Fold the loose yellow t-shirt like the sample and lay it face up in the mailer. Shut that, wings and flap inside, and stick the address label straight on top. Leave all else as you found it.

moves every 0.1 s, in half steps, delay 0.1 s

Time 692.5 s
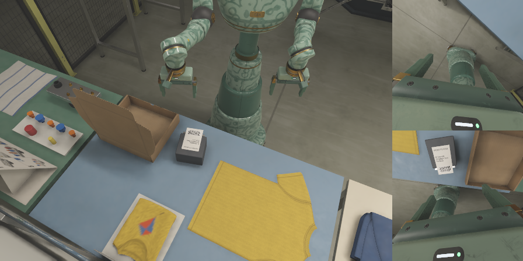C556 R481691423500600500400500508110e505652490 L591706438499600500400499507110e615663506

hold
B501501499
B503504497
B507508494
B511512490
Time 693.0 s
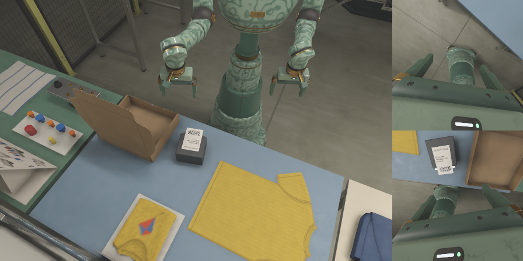C556 R481691423500600500400500509110e506652490 L591706437499600499400499508110e616663505

B514515487
R502500498 L502500498 B517519484
B520522482
B522525480
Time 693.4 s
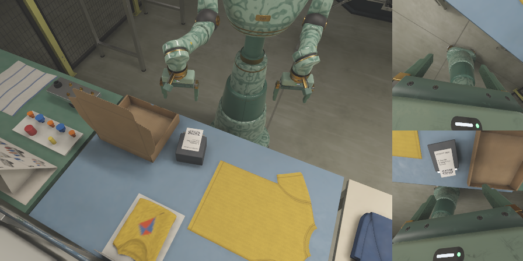C556 R483691419500600500401500513110e510652486 L594706428499600500401499512110e620663496

B525528477
B527529475
B529531474
B530532473
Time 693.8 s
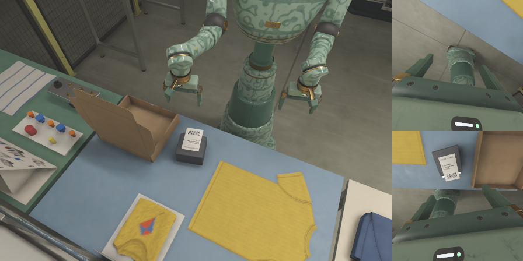C556 R487691412500600500402500521110e519652476 L598706412499600500402499520110e630663477

B531534471
B531534472
B531534472
B530533472
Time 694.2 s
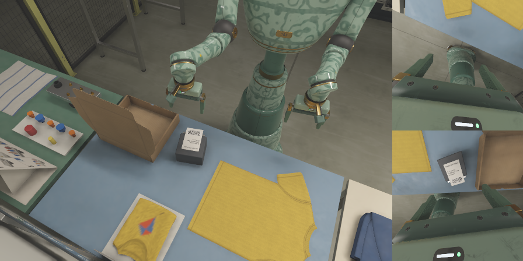C556 R489691406500600500404500528110e526652468 L600706397499600500404499527110e636663462

B529532473
B529530475
B527528477
B524527478
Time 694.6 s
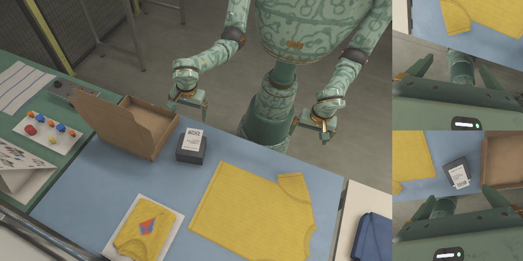C556 R492691397500600500407500536110e534652455 L601706379499600500407499536110e644663438

B521524480
B519521483
B516518485
B512514488
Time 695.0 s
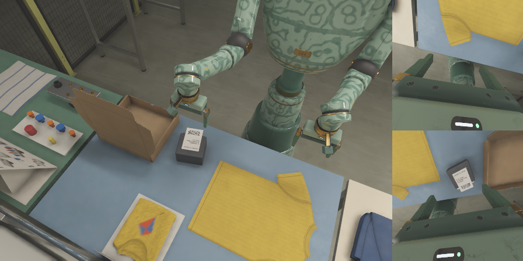C556 R493691393500600500409500541110e538652448 L601706370499600500408499540110e646663427

B509510492
B506506495
hold
hold
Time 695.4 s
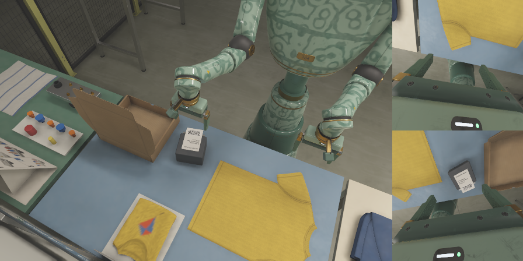C556 R493691391500600500410500543110e540652445 L601706365499600500409499542110e648663420

R500500502500500500460 L500498502500500500460
R504500500500494500460 L500498502500506500460
R510500498500488500460 L502498500500512500460
R514500496500482500468 L502496500500518500472
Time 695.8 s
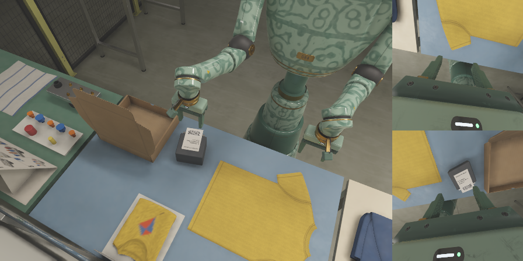C556 R494691391500600500408500540070e540652445 L601706365499600500411499545070e648663420

R518502496500478500500 L502494500500524500500
R520502496500472500500 L502492500500528500500
R522502494500468500500 L502492500500532500500
R524504494500466500500 L502492500500534500500
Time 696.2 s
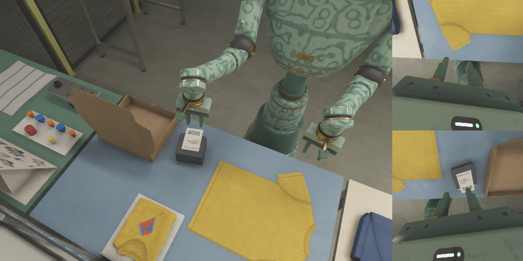C556 R498692390500600500403500523038e541652446 L601705365499600500420499560042e649663419

R526504494500466500500 L502492500500534500500
R526504494500466500500e500506510 L504490500500534500500
R524502492500466500500 L502490502500534500500
R522504494500466500500 L502492502500534500500
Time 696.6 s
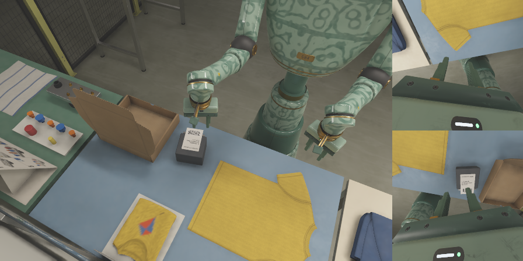C556 R503693388499600500400499497038e542654447 L602703365499600500439500579042e652663416

R524504494500466498500 L504494500500534500500
R526504494500466498500 L502492500502534500500
R526504494500466500500 L502492500500534500500
R524504494498466500500 L502492500500534500500
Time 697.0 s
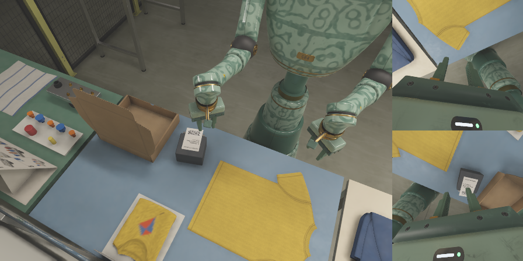C556 R508694387500600500404500472038e543654448 L602702365499600500461500592042e654662414

R524502494498466500500e498504506 L502492502500534500500
R524502494500468500500e496504506 L504492502500534500500
R524504494500466498500e498502504 L504492502500534500500
R524504494500466498500e500502502 L502492500500534500500
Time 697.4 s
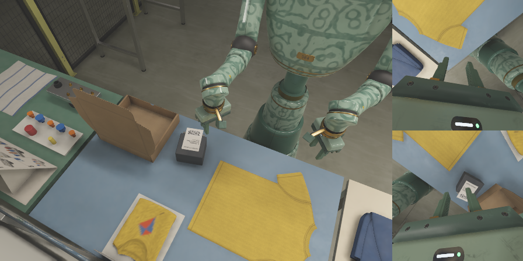C556 R514694385500600500416500445038e543655449 L603700366499600500489500599042e658662411

R524502494500466500500e500502504 L502492500500534498500
R524504494500468500500 L502492500500534500500
R524504494500466500500 L502490500500534500500
R526504494500466500500 L504492500502534500500
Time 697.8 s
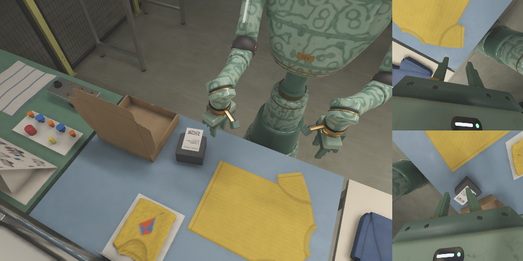C556 R519695383500600500433500426038e543656450 L603698365500600499515501599042e660661408

R524502494500468500500 L502492502502532500500
R522502494500470500500 L502492502500530500500
R518502496498474500500 L502492500500526500500
R514502496498480498500 L502494500500520500500
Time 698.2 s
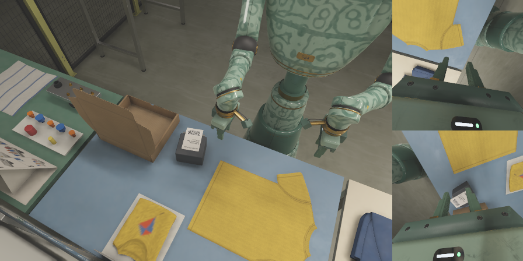C556 R524696382499600500451500413038e544656450 L604697366500600500537500593042e662660406

R510500498500486498500 L500496500500514500500
hold
R502500500
L500500502500500500500
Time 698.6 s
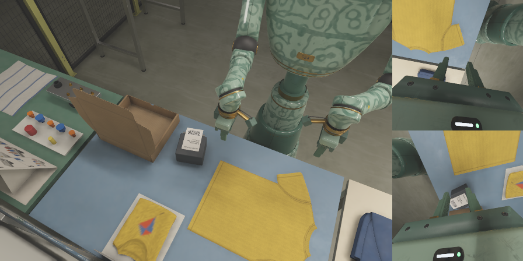C556 R525696382500600500457500410038e544656450 L604696365500600500543500590042e662659405

hold
hold
R500504500e492506502 L502506500e506502492
R500514500e492514502 L502514500e514508484
R500524502e498526502 L500524500e516516480
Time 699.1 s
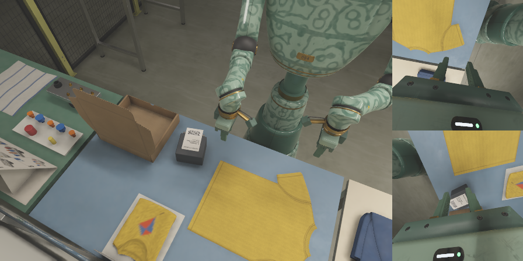C556 R525697381500600500457500410038e544656450 L604697366500600500543500590042e662660405

R500532500e500536500 L498532500e514524480
R500542500e500542500 L500542500e514530480
R500550500e504544500 L500550500e516532482
R500550502e506544500 L500550500e514532482
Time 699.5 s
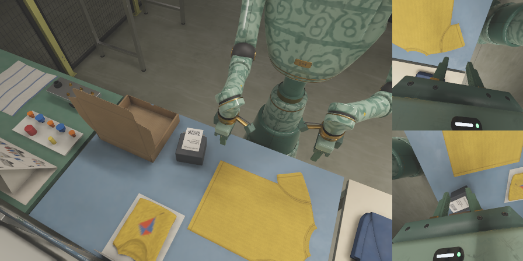C556 R525705381500600500457500410038e544663450 L604706366500600500543500590042e666664401

R500546500e504544500 L500546500e512534484
R500544500e500544500 L502542502e510536486
R500542500e498544500 L500540502e508536486
R500542502e498544500 L500542500e508536486
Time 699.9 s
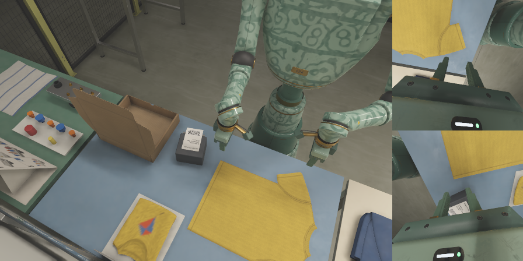C556 R525717381500600500457500410038e544675450 L604717366500600500543500590042e669674396

R500540502e498544500 L500540500e506534486
R500540500e498542500 L500540500e508534486
R500540500e498542500 L500540500e506534486
R500540500e498542500 L500540500e506534488
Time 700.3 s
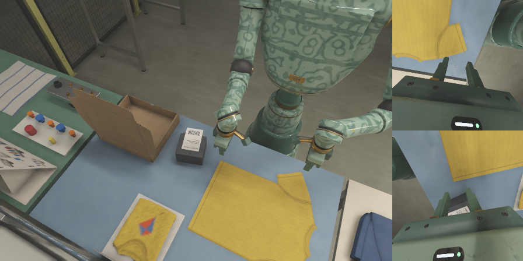C556 R525725381500600500457500410038e544682450 L604725366500600500543500590042e670679394

R500538502e498542500 L500540502e506534488
R500540502e500544500 L500540502e506534486
R500542500e500544500 L500540500e506534486
R502538500e496544498 L500538500e506534486
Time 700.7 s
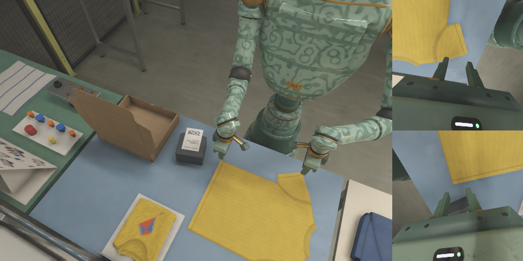C556 R525734382500600500457500410038e544692450 L604734366500600500543500590042e671687391

R500540500e496544500 L502540500e506534484
R500544502e498546500 L502542500e506534484
R500542502e498546500 L500542500e506532484
R500538500e496544498 L500538502e506530482
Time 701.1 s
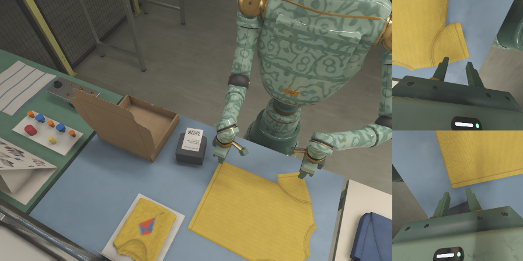C556 R525743382500600500457500410038e543701450 L604743366500600500543500590042e673694388

R500538500e496544498 L500538500e506530480
R500538500e496544498 L500538500e506530480
R500534500e492544500 L500534500e506526476
R500524500e488540500 L500524500e506520474
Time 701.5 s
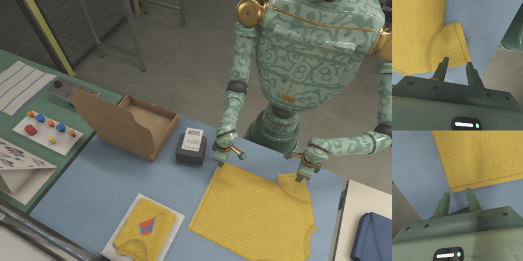C556 R525751382500600500457500410038e543711450 L604751366500600500543500590042e674701384

R500512500e490524500 L500512500e506506478
L500504500e504494486
Le502494494
hold
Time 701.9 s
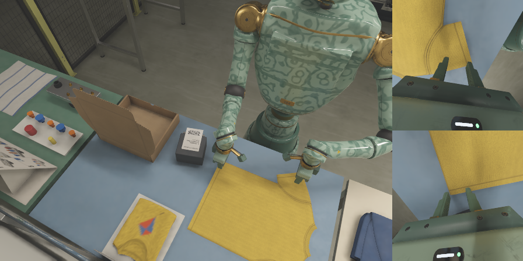C556 R525754381500600500457500410038e540716450 L604754365500600500543500590042e675703380

hold
hold
R500508502 L502508502
R502518504 L502516504
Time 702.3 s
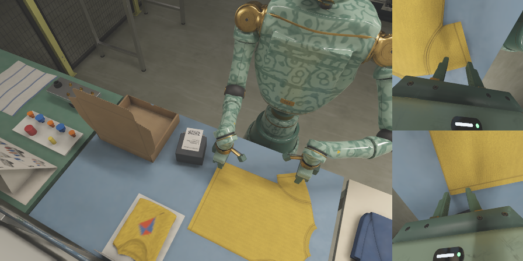C556 R525754381500600500457500410038e541717450 L604754366500600500543500590042e675703380

R502520504 L500520504
R500520502 L500520504
R500520502 L500520504
R500518504 L500518504
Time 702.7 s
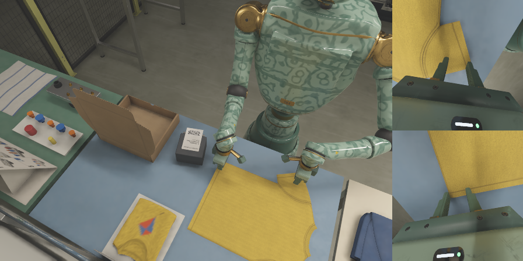C556 R525758382500600500457500410038e543717451 L604758366500600500543500590042e675704381

R500510502
L502502502498500500500
R500500500
hold
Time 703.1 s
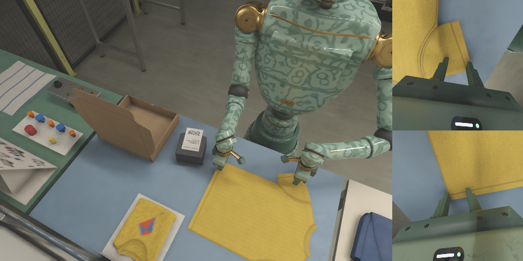C556 R525760382500600500457500410038e545717451 L604760367500600499543500590042e675705382

L500500500
R500502500 L500502500
R500504500 L500504500
R500506502 L500506502
R500506502 L500506502
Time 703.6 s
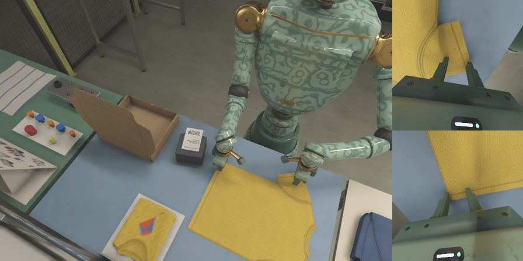C556 R525761382500600500457500410038e545717451 L604761366500600499543500590042e675705382

R500506500 L500504500
R500506500 L500504500
L500506500
L500506500
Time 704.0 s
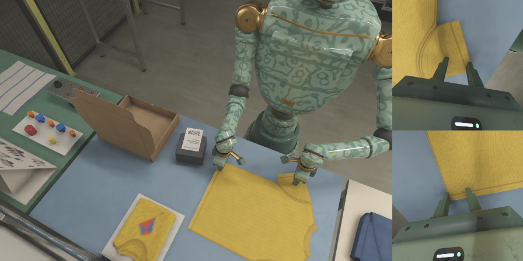C556 R525762382500600500457500410037e546717451 L604762367500600499543501590042e675705383

L500506500
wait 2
R500504502500500500490 L500506500500500500490
R500504502502500500490 L500504500500500500490
R500506500502500500490 L500504500500500500490
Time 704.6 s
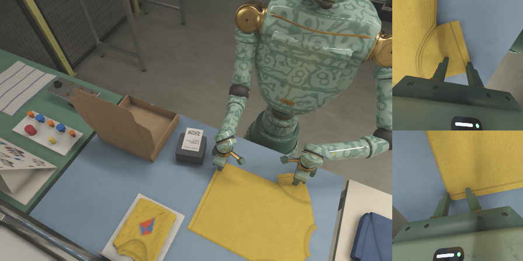C556 R525762382500600499457499410033e546717451 L604762367500600500543500590035e675705383

R502506500502500500490 L502504500500500500490
R502504502500500500490 L502504500500500500490
R502504502500500498491 L500504500500500500490
R500504502502500498493
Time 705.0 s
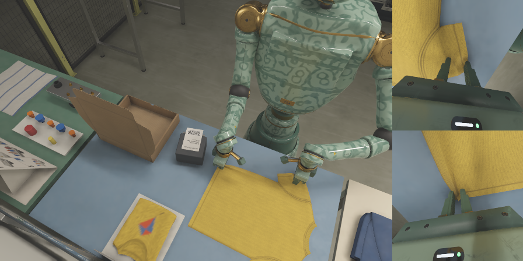C556 R525762382499600500457499410014e546717451 L604762367500600500543500590032e675705383

R500506502502500500495
L502506500498500500490
L502506500498500500490
R500504502 L502504500500500498494
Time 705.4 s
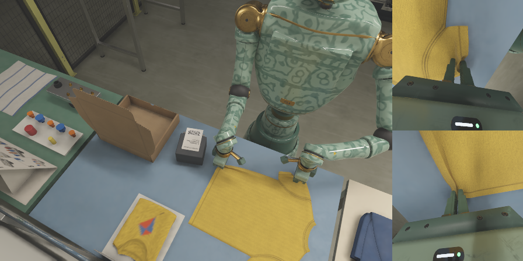C556 R525762382499600500457499410004e546717451 L604762367499600500543501590013e675705383

L502504500500500498494
R500506502500500500490
L502506500
R500504502
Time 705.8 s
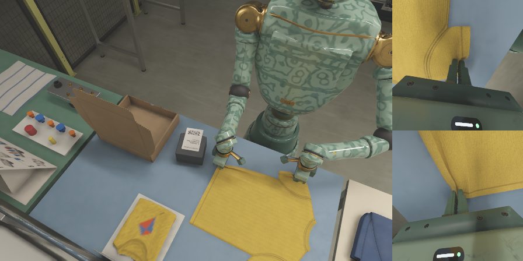C556 R525762382499600500457499410004e546717451 L604762367500600499544501590005e675705383

hold
L502504500
R500506502
hold
hold
hold
R500504502 L500506500
hold
R500506502
L502504500
hold
hold
hold
L502506500
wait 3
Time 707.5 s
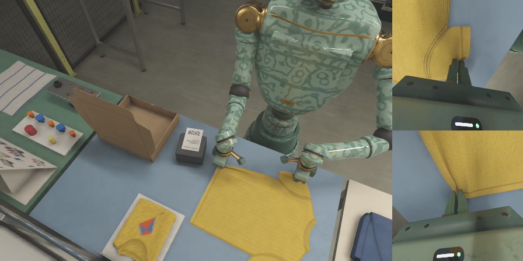C556 R525762382499600499457499410004e546717451 L604762367500600499544501590005e675705383

L502504500
R500504502
hold
R500506502 L502506500
hold
hold
L500504500
hold
R500504502 L502506500
hold
L502504500
R500506502
hold
hold
L502506500
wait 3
R500504502 L502504500
hold
R500506502
L502506500
hold
hold
L502504500
hold
hold
R500504502 L502506500
hold
hold
R504498506502500498500 L504498504502498500500
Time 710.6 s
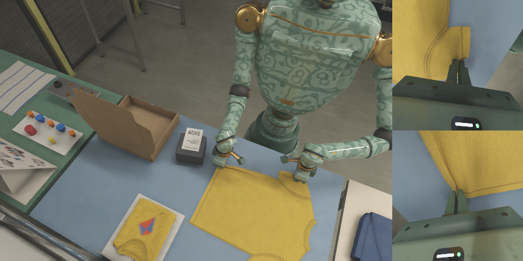C556 R525762382499600499457499410004e546717451 L604762367500600499544501590005e675705383

R506492514 L506490510
R510488522 L510484520
R514486530 L514482530
R516490536502500500500 L516486534
